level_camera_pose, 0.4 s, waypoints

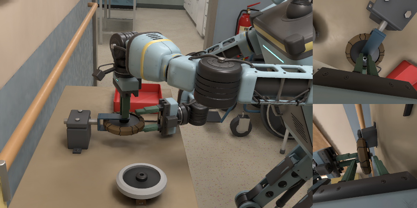R -25 509 949, -92 0 -39, 0 100 1, 50. L -68 473 930, -1 100 -1, -34 1 94, 12. Base. Camera 580, 2 43 90, 100 -6 0
R494627487408500461500600501050 L483618482499600499466501594012 B500500500

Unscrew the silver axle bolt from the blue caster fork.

L483618482500600499405500531000
